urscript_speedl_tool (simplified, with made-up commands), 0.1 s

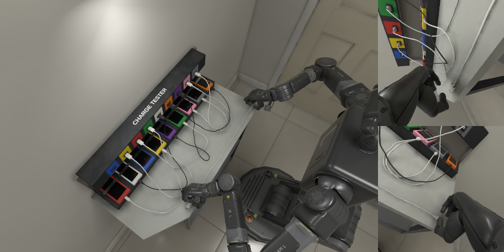R 329 1022 671, 0 100 0, -80 0 60, 5, tips 18 32 106, 18 61 107, 6 44 74, -10 40 66, -22 39 59. L -9 1012 166, -39 71 -59, 84 0 -55, 11, tips 18 -28 106, 18 -66 108, 6 -43 74, -10 -40 66, -21 -39 60. Base. Camera 1049, -1 88 48, 100 1 0

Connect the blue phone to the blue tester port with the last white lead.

right: speedl(in_tool([0.014, -0.001, 0.056, 0.00, 0.00, 0.00]), a=5)
right: rq_move(241)
right: set_thumb([0.000, 0.000, 0.000])
right: set_index([0.000, 0.000, 0.000])
right: set_middle([0.000, 0.000, 0.000])
right: set_ring([0.000, 0.000, 0.000])
right: set_little([0.000, 0.000, 0.000])
left: speedl(in_tool([0.053, 0.005, 0.066, 0.00, 0.00, 0.00]), a=5)
left: rq_move(225)
left: set_thumb([0.000, 0.000, 0.000])
left: set_index([0.000, 0.000, 0.000])
left: set_middle([0.000, 0.000, 0.000])
left: set_ring([0.000, 0.000, 0.000])
left: set_little([0.000, 0.000, 0.000])
set_base([0.000, 0.000, 0.00])
